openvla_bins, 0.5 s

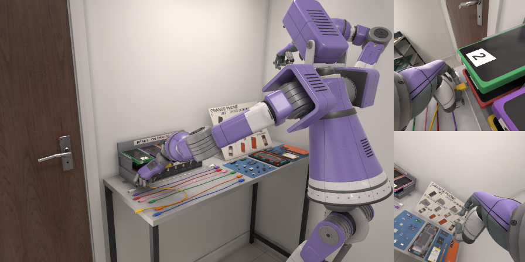R 431 -303 1457, -1 96 27, -63 -22 74, 11, tips 17 28 106, 17 66 108, 6 43 74, -10 40 66. L -225 235 1248, -20 83 52, 79 -17 59, 3, tips 16 -34 106, 20 -60 108, 7 -45 63, -10 -43 56. Base. Camera 1428, 1 -96 -27

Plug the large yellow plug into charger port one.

128 128 128 128 128 128 31 128 128 128 128 128 128 128 128 128 128 128 128 131 130 123 127 139 132 0 128 127 127 129 129 127 128 128 128 128 128 128 128 128 128
